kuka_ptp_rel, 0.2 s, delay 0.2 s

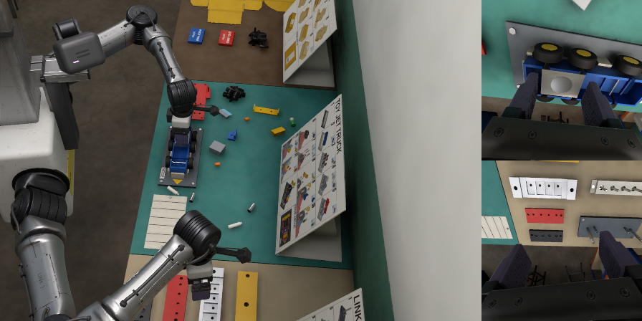R joints 140 78 -121 116 107 -102 37, 390 -429 1075, 0 0 -100, 0 -100 0, 94. L joints 84 48 -92 125 83 -87 -116, 412 180 875, 0 0 -100, -24 -97 0, 61. Torso joints 242. Base. Camera 333 -1005 2194, 14 62 -78, 99 -16 5

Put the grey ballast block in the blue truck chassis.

R: PTP_REL {A1 -0.02, A2 0.01, A3 -0.01, A4 0.12, A5 0.03, A6 0.05, A7 0.10}
L: PTP_REL {A1 -0.23, A2 -3.04, A3 0.10, A4 -6.64, A5 0.19, A6 0.29, A7 -9.94}
L: GRIP(51.8)
